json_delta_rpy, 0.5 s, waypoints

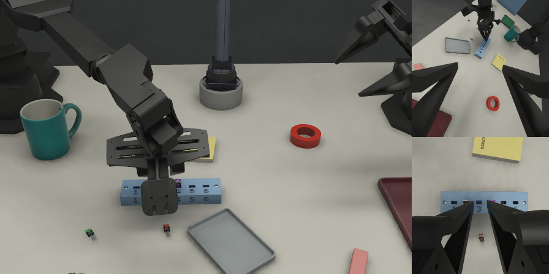R 352 -94 843, -46 0 -89, -12 99 6, 19. L 324 195 1016, 12 -79 -61, -85 -40 34, 66. Camera 950 -5 1333, -82 -3 -57, -3 100 0

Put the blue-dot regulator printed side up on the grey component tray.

{"right": {"position": {"x": -1.8, "y": 0.1, "z": -28.1}, "rotation": {"roll": -3.9, "pitch": 5.1, "yaw": -3.5}}, "left": {"position": {"x": 0.0, "y": -0.1, "z": 0.1}, "rotation": {"roll": -0.1, "pitch": 0.0, "yaw": 0.0}}}
